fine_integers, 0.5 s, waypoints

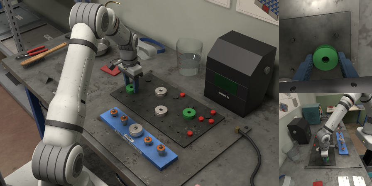R 594 275 939, 1 0 -100, 12 99 0, 49. Base. Camera -208 -612 1823, 55 57 -61, 69 -72 -5
59377,27539,93861,1859,31286,-13,4949,0,0,0

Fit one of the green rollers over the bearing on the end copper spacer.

58685,27185,96120,1849,31288,-15,3523,4,-1,0
